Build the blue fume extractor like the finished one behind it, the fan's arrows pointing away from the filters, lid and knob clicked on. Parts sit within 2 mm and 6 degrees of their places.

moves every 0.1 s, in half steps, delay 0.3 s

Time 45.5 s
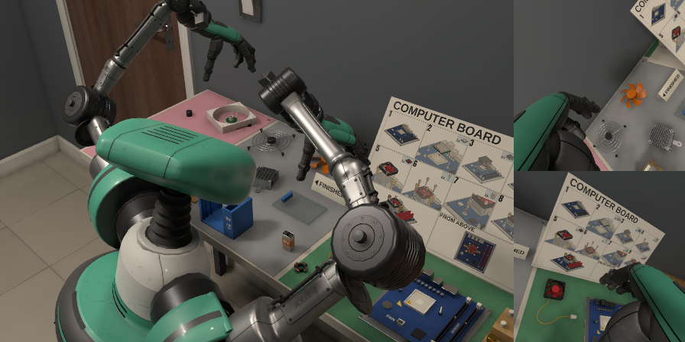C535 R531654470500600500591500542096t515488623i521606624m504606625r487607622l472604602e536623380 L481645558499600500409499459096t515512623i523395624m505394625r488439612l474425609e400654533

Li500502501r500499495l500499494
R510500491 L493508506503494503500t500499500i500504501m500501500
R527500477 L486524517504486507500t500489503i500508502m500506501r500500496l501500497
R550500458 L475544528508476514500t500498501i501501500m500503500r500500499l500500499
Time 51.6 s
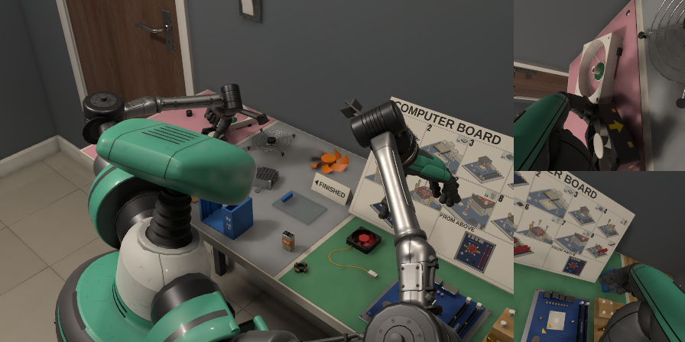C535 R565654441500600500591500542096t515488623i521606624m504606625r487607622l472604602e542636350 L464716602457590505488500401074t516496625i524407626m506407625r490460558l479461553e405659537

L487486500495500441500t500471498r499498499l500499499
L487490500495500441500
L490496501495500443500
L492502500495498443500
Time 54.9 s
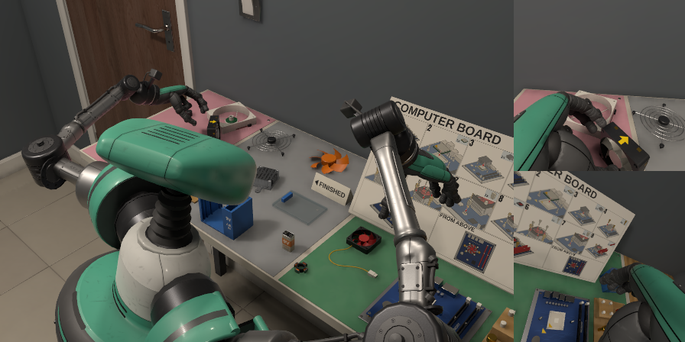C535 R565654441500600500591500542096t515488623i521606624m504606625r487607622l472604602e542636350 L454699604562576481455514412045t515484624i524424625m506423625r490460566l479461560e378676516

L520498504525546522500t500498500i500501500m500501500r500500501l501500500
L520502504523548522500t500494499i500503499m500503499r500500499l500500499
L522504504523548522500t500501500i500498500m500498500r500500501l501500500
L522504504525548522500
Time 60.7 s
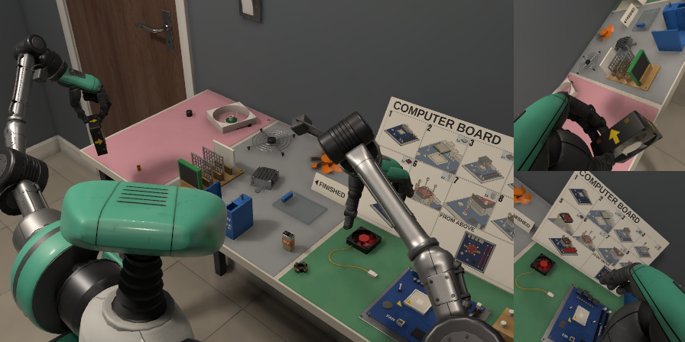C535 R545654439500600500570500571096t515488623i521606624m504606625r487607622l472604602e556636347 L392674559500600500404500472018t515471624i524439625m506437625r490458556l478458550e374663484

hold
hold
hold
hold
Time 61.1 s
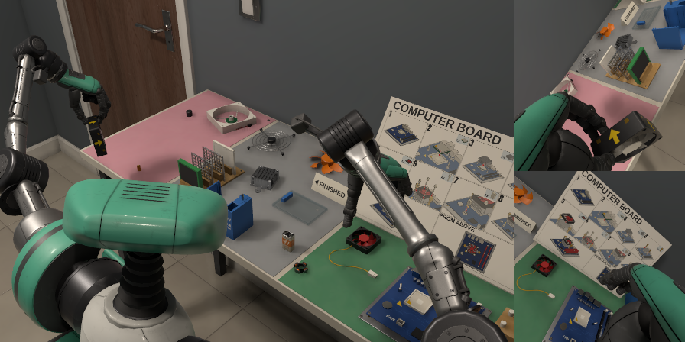C535 R545655441500600500570500571096t515488623i521606624m504606625r487607622l472604602e557636347 L392675560500600500404500472018t515471624i524439625m506437625r490458556l478458550e373664483

hold
hold
hold
L504476496
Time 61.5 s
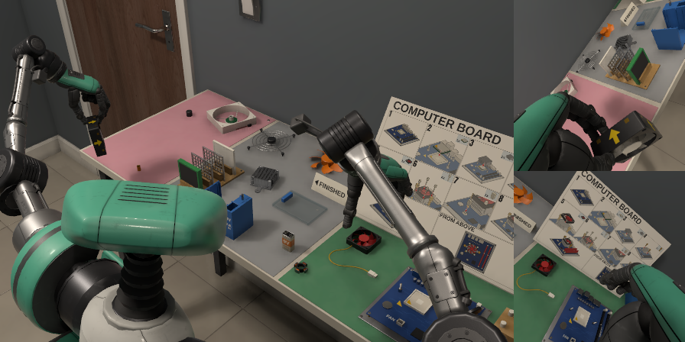C535 R545654440500600500570500571096t515488623i521606624m504606625r487607622l472604602e557636347 L392675560500600500404500472018t515471624i524439625m506437625r490458556l478458550e373663483

L515458493500498500500
L544460479502490502500
L575476463504484502500
L602490451504480502500
L616500444504480500500
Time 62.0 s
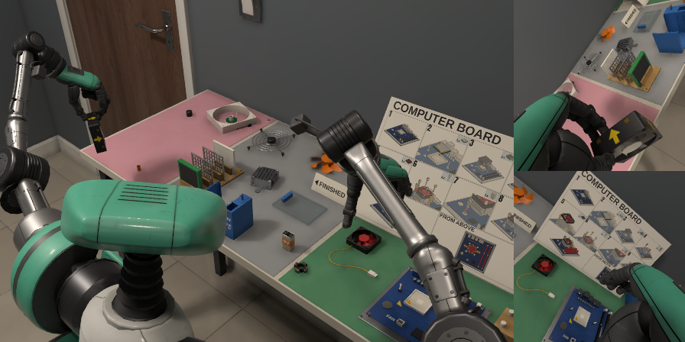C535 R545654440500600500570500571096t515488623i521606624m504606625r487607622l472604602e557636347 L393671559500600500404500471018t515471624i524439625m506437625r490458556l478458550e375662484

L623506441504478500500
L625506439504476500500
L625506441504476502500
L625506441504476502500
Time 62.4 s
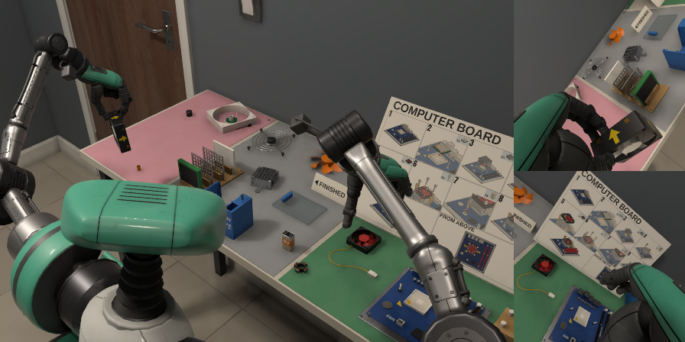C535 R545654440500600500570500571096t515488623i521606624m504606625r487607622l472604602e557636347 L412668551497600503409499459018t515471624i524439625m506437625r490458556l478458550e366666478

L623504443504478500500
L623504443504478500500
L621504443504476500500e553488542
L618504445504478500500e565482543
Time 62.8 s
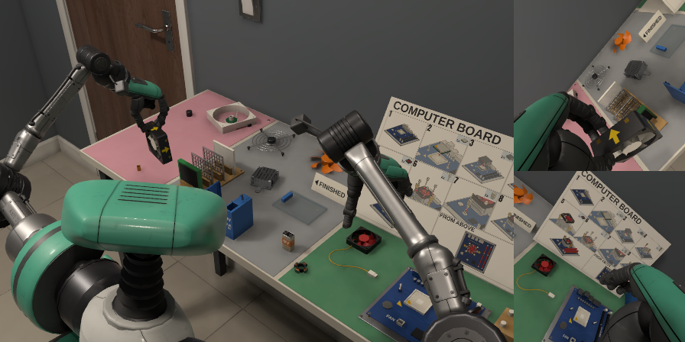C535 R545654440500600500570500571096t515488623i521606624m504606625r487607622l472604602e557636347 L437670538494600506417498444018t515471624i524439625m506437625r490458556l478458550e366667478

L604506449504480500500e565482539
L585514458502484502500e560486532
L554524474500490500500
L527528490500494500500
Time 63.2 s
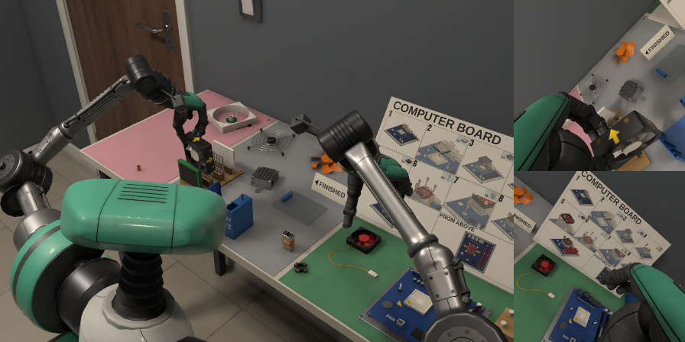C535 R545654440500600500570500571096t515488623i521606624m504606625r487607622l472604602e556635347 L461671526493599508427500432018t515471624i524439625m506437625r490458556l478458550e376665485

L506520496
hold
hold
L500500500
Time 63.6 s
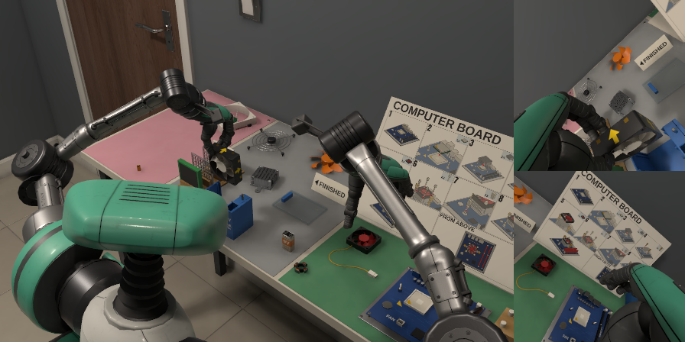C535 R545655440500600500570500571096t515488623i521606624m504606625r487607622l472604602e557636347 L474675520491599508433500426018t515471624i524439625m506437625r490458556l478458550e385663489

hold
hold
hold
hold
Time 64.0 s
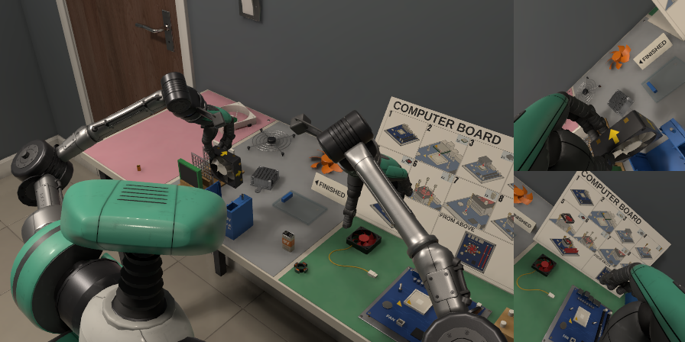C535 R545654440500600500570500571096t515488623i521606624m504606625r487607622l472604602e557636347 L474676520491599508433500426018t515471624i524439625m506437625r490458556l478458550e385664489

hold
L500502498500500502500
L500506498500500504500
L500510496499502508500
L500510496499502508500
L502510494499502508500
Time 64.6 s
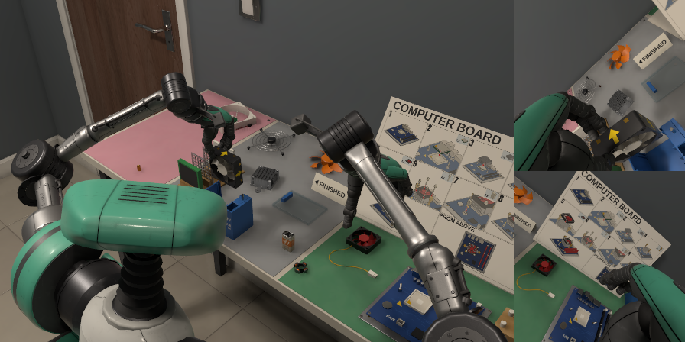C535 R545654440500600500570500571096t515488623i521606624m504606625r487607622l472604602e557636347 L474677520490599508433500426018t515471624i524439625m506437625r490458556l478458550e385664489

L502510494499500508500
L502510496499500508500
L502510496499500508500
L500510496499502508500
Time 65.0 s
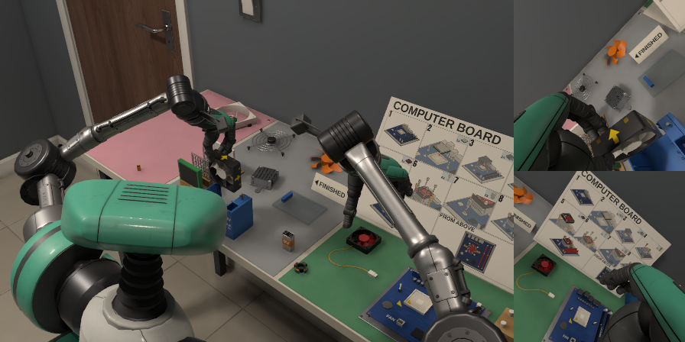C535 R545654440500600500570500571096t515488623i521606624m504606625r487607622l472604602e557636347 L474679519485599508432496426018t515471624i524439625m506437625r490458556l478458550e386664490

L500508498
L500506500
L500506500
L502506500
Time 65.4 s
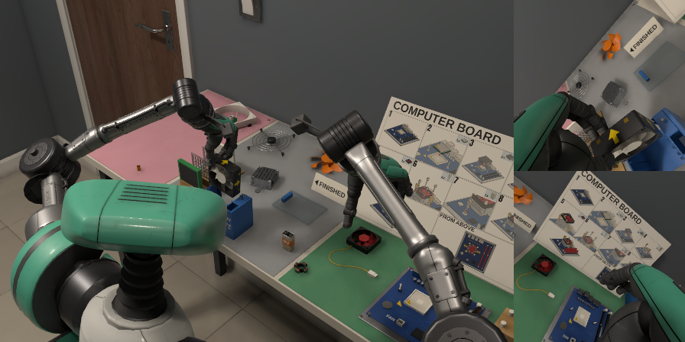C535 R545654440500600500570500571096t515488623i521606624m504606625r487607622l472604602e557636347 L474681518479598508432491427018t515471624i524439625m506437625r490458556l478458550e388664491

L504504496
L502504496498500498500
L498504500494500494500
L494504506493498491500
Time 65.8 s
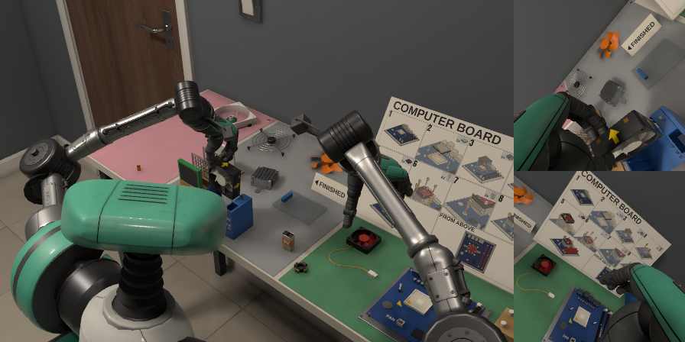C535 R545654440500600500570500571096t515488623i521606624m504606625r487607622l472604602e557636347 L474683518479597508432491427018t515471624i524439625m506437625r490458556l478458550e388664491

L491504507493498489500
L492506505493500489500i498514495r500499500
L492506505493502491500
L494506504494500494500
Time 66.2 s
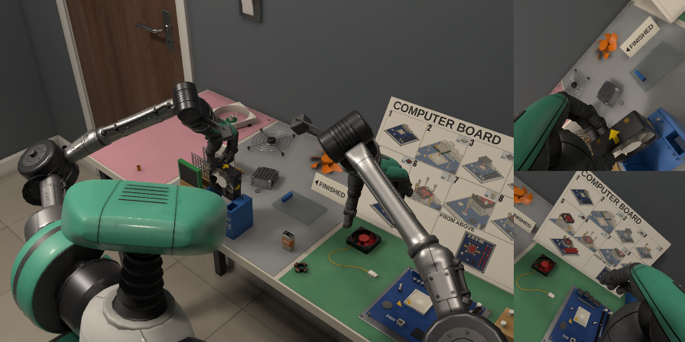C535 R545654440500600500570500571096t515488623i521606624m504606625r487607622l472604602e557636347 L474684518482598505432491427018t515471624i524439625m506437625r490458556l478458550e387665490

L496506502
L498506500
hold
hold
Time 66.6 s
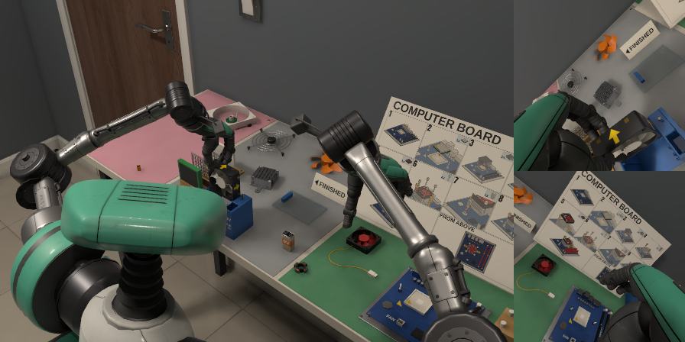C535 R545654440500600500570500571096t515488623i521606624m504606625r487607622l472604602e557636347 L473685519488599500432492428018t516471624i525439625m506437625r490457556l478458550e383666489

hold
L500516500
L500532500
L500544500
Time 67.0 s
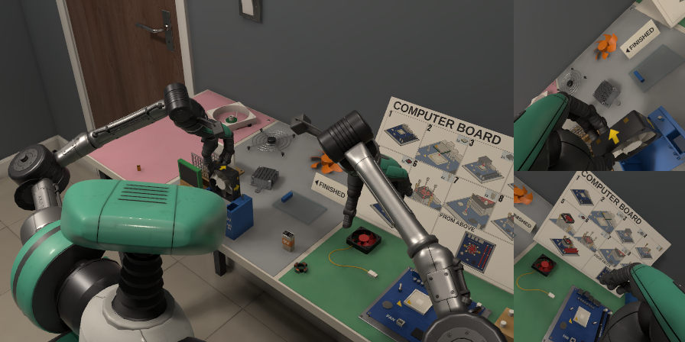C535 R545654440500600500570500571096t515488623i521606624m504606625r487607622l472604602e557636347 L473686520488599500432492427018t515471624i525439625m506437625r490457556l478458550e383666489

L500544500
L498546500
L498546500
L500540500
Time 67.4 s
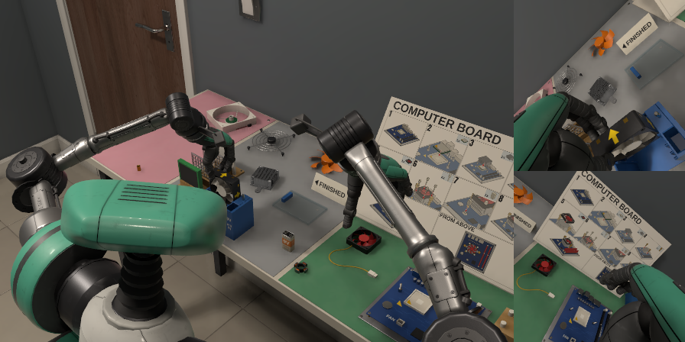C535 R545654440500600500570500571096t515488623i521606624m504606625r487607622l472604602e557636347 L473693520488599500432492427018t515471624i525440625m506437625r490457556l478458550e381667488

L500532500t503478493i498510497m499511496
L498518500t501492498i499503499m500504499
L498508500t500501500i500499500m500499500
Lt499501500
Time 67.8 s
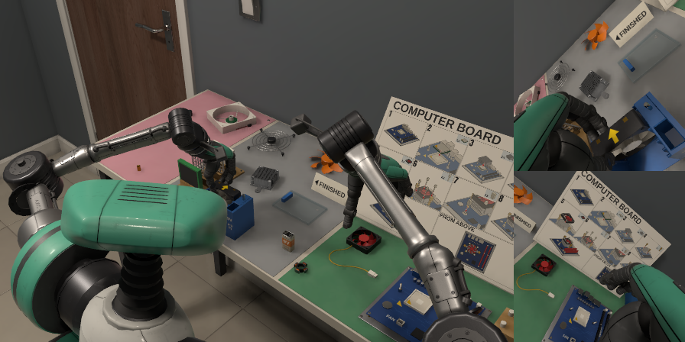C535 R545654440500600500570500571096t515488623i521606624m504606625r487607622l472604602e557636347 L473702520488599500432492427018t516471624i525440625m506437625r490457556l478458550e379669487

Lt499501500i500499500m500498500
Lt499501500i500499500m500497500
Lt499505500i500493500m500494500r500501501l500501501
Li499492499r500500503l501503503
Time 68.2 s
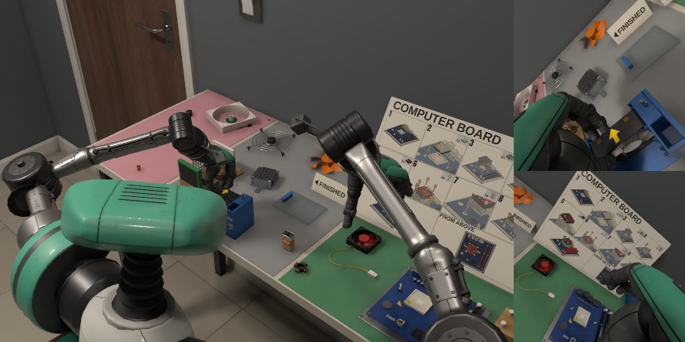C535 R545654440500600500570500571096t515488623i521606624m504606625r487607622l472604602e557636347 L472704520488599499432492427022t516473625i525437626m506436625r490457556l478458550e379670487

Lt500502499i499494499m500497500r500501504l500501504
Li499498500r500501503l500501503
L500498498t500499500r500503504l501500505
Lr500502504
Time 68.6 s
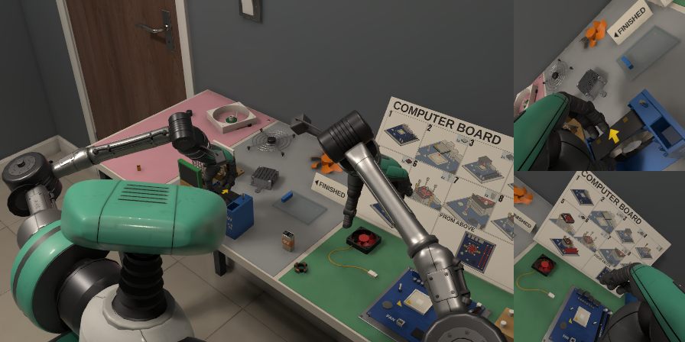C535 R545654440500600500570500571096t515488623i521606624m504606625r487607622l472604602e557636347 L472704520488599500432492427033t515478625i525430625m506430625r490458558l478460552e379670487

Ll501500504
Lr500500502l500500502
Lr500500502
L500488500
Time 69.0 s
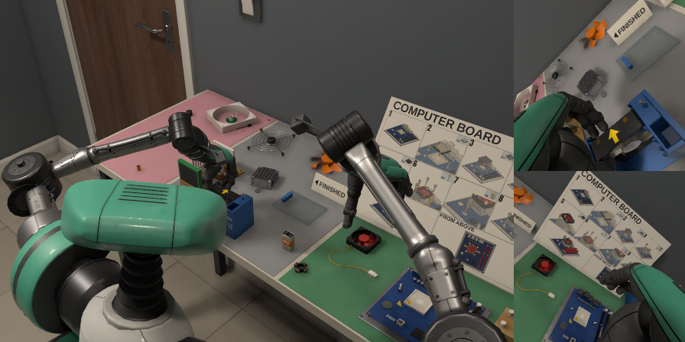C535 R545654440500600500570500571096t515488623i521606624m504606625r487607622l472604602e557636347 L472703519489599500432492427032t515477624i524429625m506430625r490460563l479461558e379670487

L500470500
L495448508t500495500i500505500m500505500
L488432523500500498500
L476440550500500496500t500495500i500505500m500505500
L462464583501502492500t500496500i500505500m500505500
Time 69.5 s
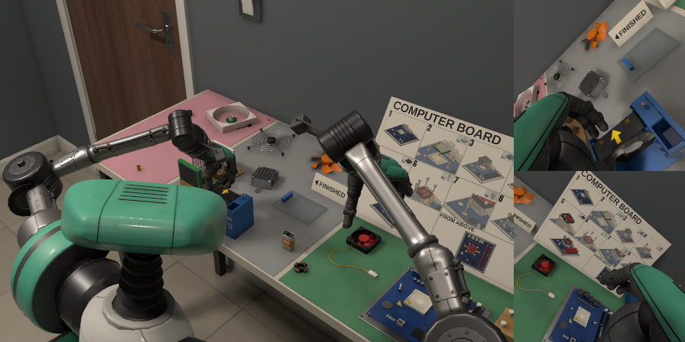C535 R545654440500600500570500571096t515488623i521606624m504606625r487607622l472604602e557636347 L473701519489599500432492427032t515477624i524429625m506430625r490460565l479461559e379669487

L452488605501502490500i499502500m500501500
L448498612501500488500t501489497i499506498m500505498r500499499l500500499
L452504601501500490500t500499500i500502500m500501500r500500501l500501500
L462514583503500492500t500491498i500505499m500505499r500500499l500500499e496496500
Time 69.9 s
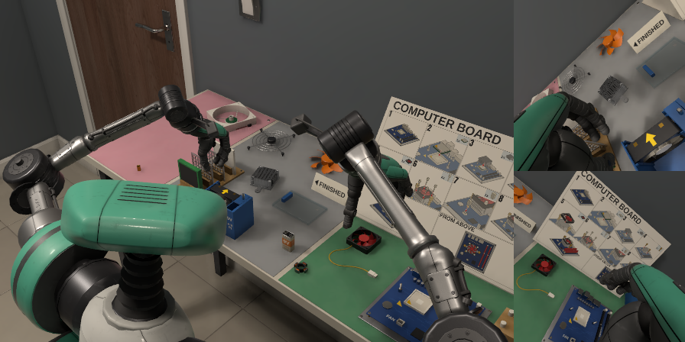C535 R545654440500600500570500571096t515488623i521606624m504606625r487607622l472604602e557636347 L469690529491600500431494428020t515471624i524436626m506436625r490460565l479461559e379668487

L476524556502500494500t499504501i500499501m500499501r500500501l500500501
L486530529
L495528508
hold
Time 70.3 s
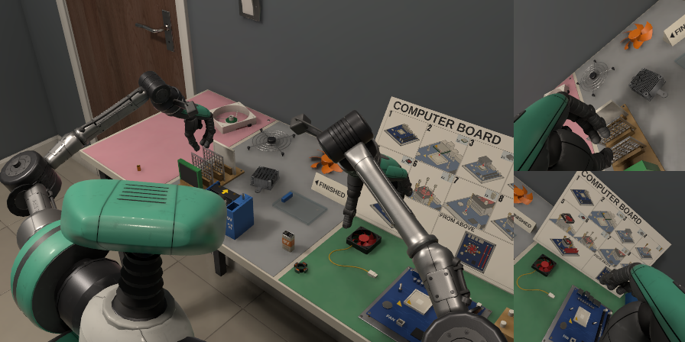C535 R545654440500600500570500571096t515488623i521606624m504606625r487607622l472604602e557636347 L460691550498600499430498428010t516465623i524440625m506439625r490460565l478461559e378668486

L500502500
hold
hold
hold
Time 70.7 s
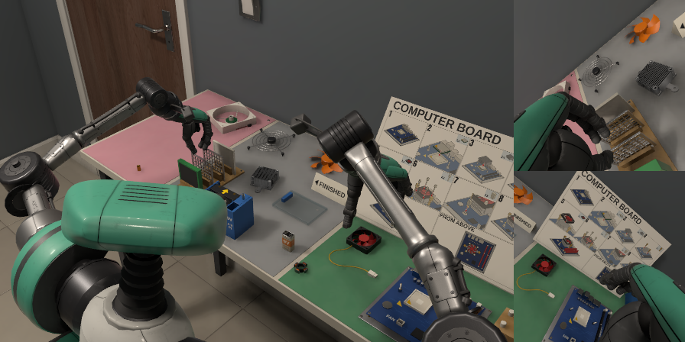C535 R545654440500600500570500571096t515488623i521606624m504606625r487607622l472604602e557636347 L458696554500600500431500428015t515468624i523439625m506438625r490460566l478461560e377669486

L498514498
L498528500
L496534500500502500500
L498528500t500498500i500503500m500502500
L498516500t500496500i500505500m500505500
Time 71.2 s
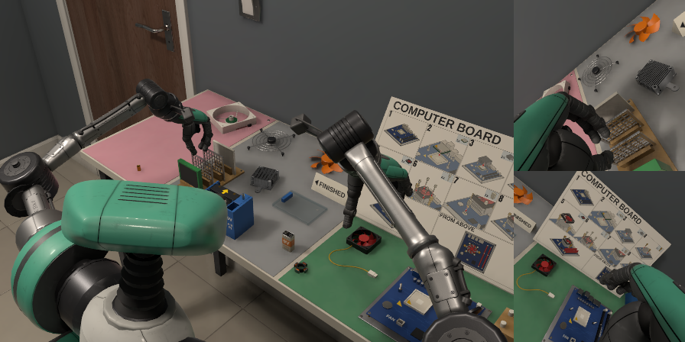C535 R545654440500600500570500571096t515488623i521606624m504606625r487607622l472604602e557636347 L458698554500600500431500428015t515468624i523439625m506438625r490460566l478461560e377669486

L500508500t500496500i500506500
Lt500496500i500506500m500505500
Lt500496500i500506500m500505500
Lm500505500
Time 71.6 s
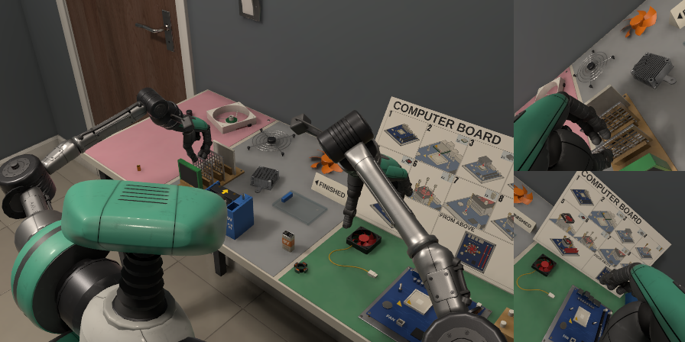C535 R545654440500600500570500571096t515488623i521606624m504606625r487607622l472604602e557636347 L458703554500600500430500429009t515466624i523442626m506441625r490460566l478461560e376670485

Lm500505500
Lt500496499i499504499m500501499r500500499l501500499
Lt501490496i499506497m499502497r500500497l501500497
Lt502485495i498507497m499504497
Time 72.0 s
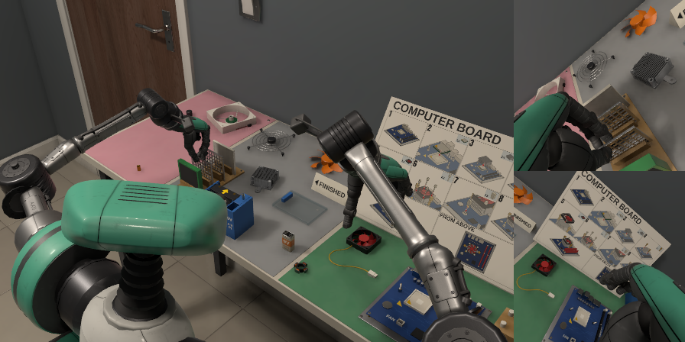C535 R545654440500600500570500571096t515488623i521606624m504606625r487607622l472604602e557636347 L458703554500600500430500429001t515463624i524447626m507447626r490460566l478461560e376670485

Lr500500497l501500497
L498494500i498508497m500505498r500500497l501500497
L498474498r500500497
L500446498r500500497l500500498
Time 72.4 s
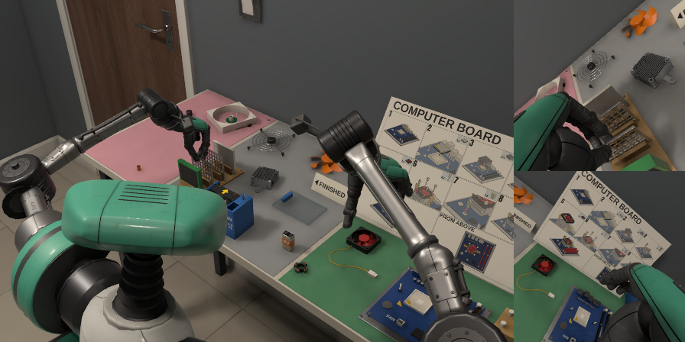C535 R545654440500600500570500571096t515488623i521606624m504606625r487607622l472604602e557636347 L458703554500600500430500429000t515461624i524448626m506447624r490460563l479461557e376670485

L500416498
L500392498r500499497l500499498
L500372498
L503368488
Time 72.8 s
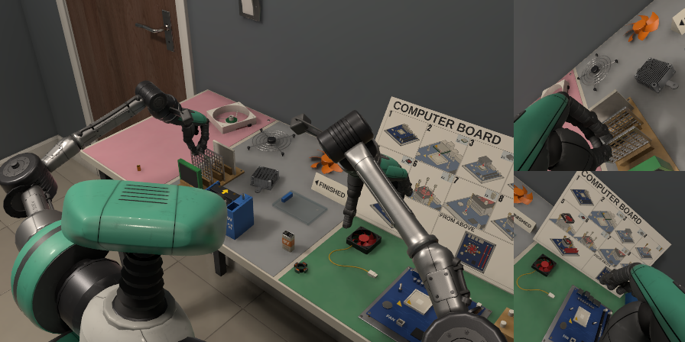C535 R545654440500600500570500571096t515488623i521606624m504606625r487607622l472604602e557636347 L458696554500600500430500429000t515461624i524448626m506447625r491460560l479461554e376669486

L514394447502498502500t501487495r499499499l500499499
L525432404506496506500e494482498
L531466374507496509500e481490491
L534488362507496509500r500499499l500499499e481494491
